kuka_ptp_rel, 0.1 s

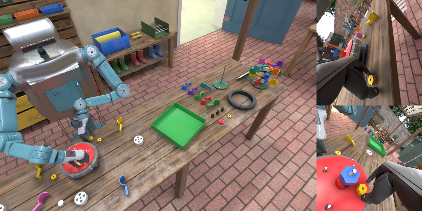R joints 63 21 -43 77 72 -79 -42, 573 -90 108, 0 0 -100, 21 98 0, 20, tips 9 21 124, 16 68 125, 6 43 74. L joints 47 19 -84 123 0 -90 37, 370 0 17, 24 24 -94, -70 72 1, 24, tips 15 -20 124, 15 -74 126, 6 -43 74. Torso joints 240. Base. Camera 1154 19 946, -58 38 -72, 59 81 -4

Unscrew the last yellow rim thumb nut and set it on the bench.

R: PTP_REL {A1 -0.49, A2 -0.28, A3 -0.43, A4 1.60, A5 -0.74, A6 0.11, A7 1.67}
R: GRIP(15.9)
L: PTP_REL {A1 0.03, A2 0.06, A3 0.07, A4 -0.09, A5 0.11, A6 0.16, A7 -0.02}
L: GRIP(24.2)
